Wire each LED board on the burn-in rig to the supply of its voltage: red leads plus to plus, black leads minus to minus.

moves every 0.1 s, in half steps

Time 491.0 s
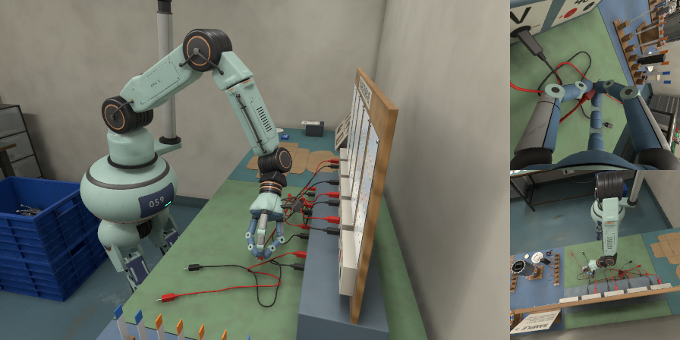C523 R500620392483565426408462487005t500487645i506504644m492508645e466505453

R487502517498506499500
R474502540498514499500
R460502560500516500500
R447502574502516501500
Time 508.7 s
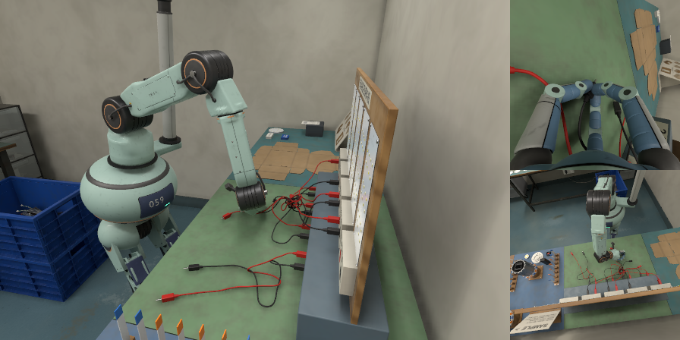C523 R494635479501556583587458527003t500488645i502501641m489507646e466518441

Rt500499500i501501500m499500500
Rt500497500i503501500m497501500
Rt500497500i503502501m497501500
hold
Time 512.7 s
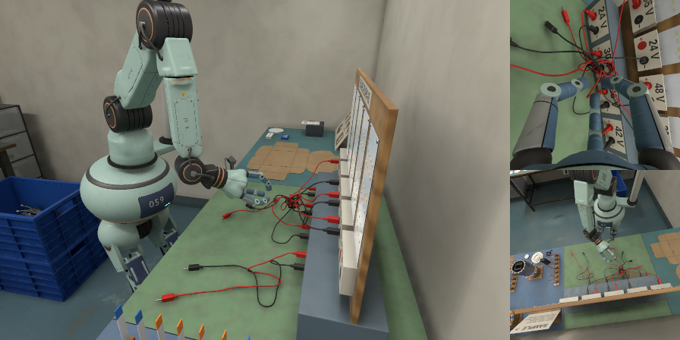C523 R504608446582548531553457427022t500481647i517509647m484509647e444492437

R529496468500538496500
R530498473500538496500
R526500478500538496500
R522502482499536497500
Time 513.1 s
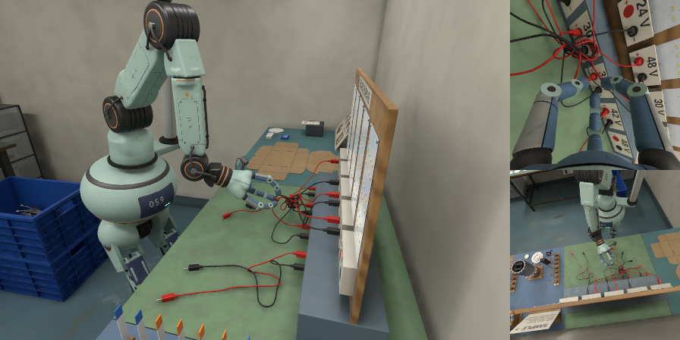C523 R510608439589546507529456415022t500481647i517509647m484509647e448492441

R518502487501528498500
R513502494501516498500
hold
R503500499
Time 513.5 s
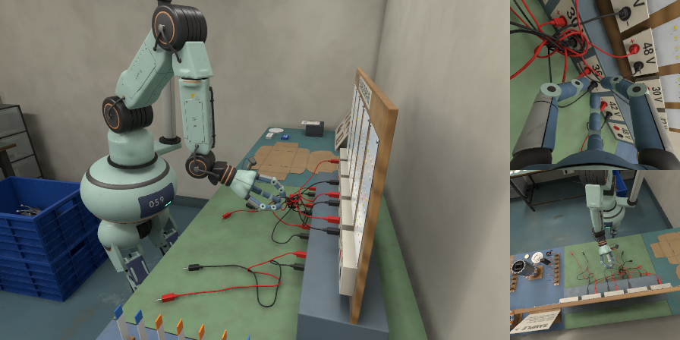C523 R513608437589545494516456412022t500481647i517509647m484509647e451493444

R500500500500502500500
hold
hold
R517512500499502497500
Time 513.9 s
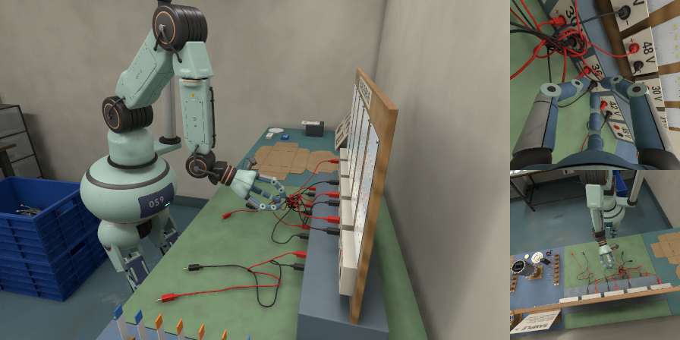C523 R513608437589545493516456411022t500481647i517509647m484509647e451493444

R530526499500506496500
R530540499500508494500
R523550502498508493500
R516556502498508493500
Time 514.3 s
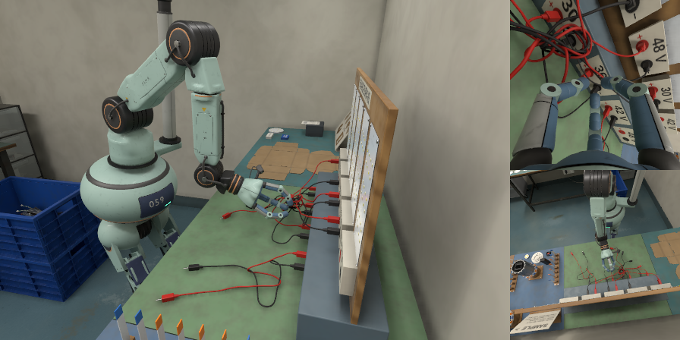C523 R519616436590541489509455411022t500481647i517509647m484509647e459503444

R515558501498508493500
R520554499500508494500
R527546497
R530528494
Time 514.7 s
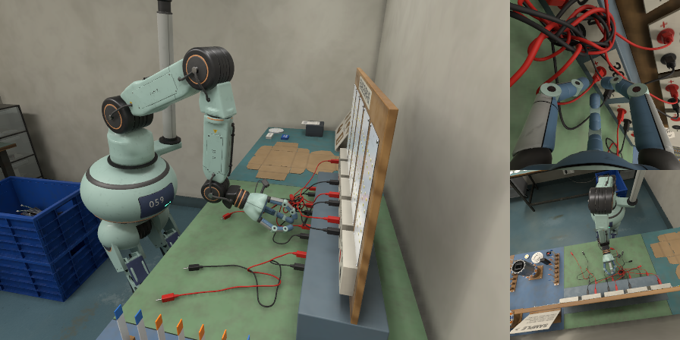C523 R524628436591537484503455411022t500481647i517509647m484509647e467517443

R531508492498502499500
R518500496
R506500500500500500500
R500500500
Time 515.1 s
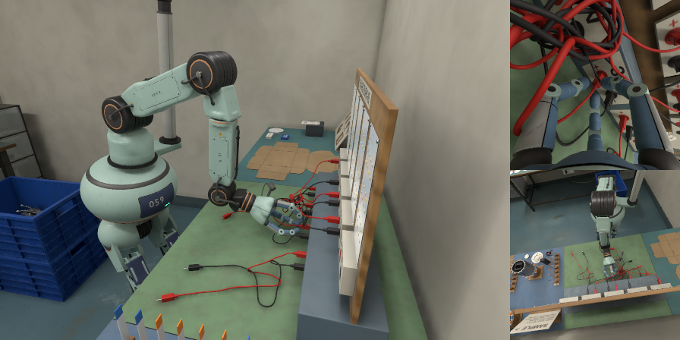C523 R528629435591537484503454411022t500481647i517509647m484509647e468518444

hold
hold
hold
hold
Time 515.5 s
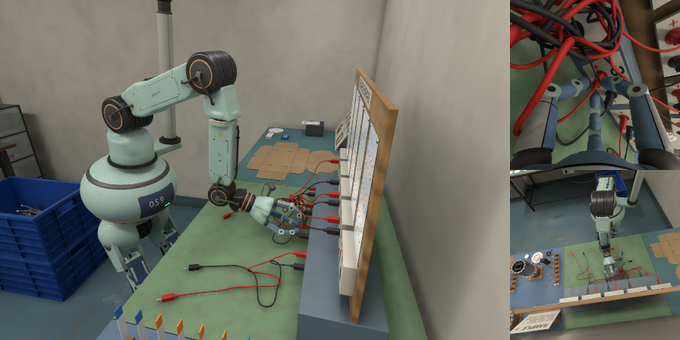C523 R528629435591537484503454411022t500481647i517509647m484509647e468518444

hold
hold
hold
hold
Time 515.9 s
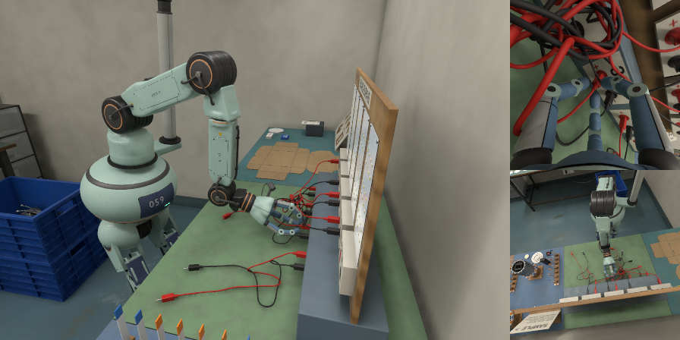C523 R528629435591537484503454411022t500481647i517509647m484509647e468518444

hold
hold
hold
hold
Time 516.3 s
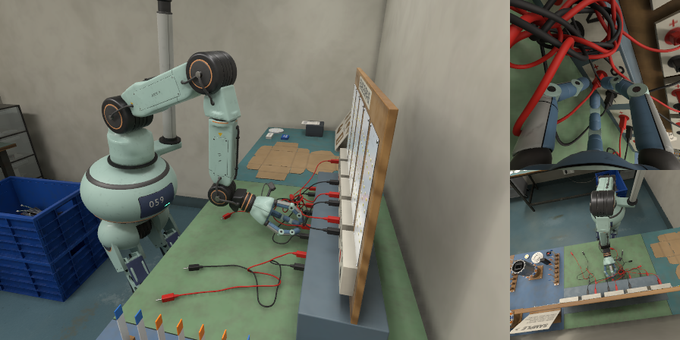C523 R528629435591537484503454411022t500481647i517509647m484509647e468518444

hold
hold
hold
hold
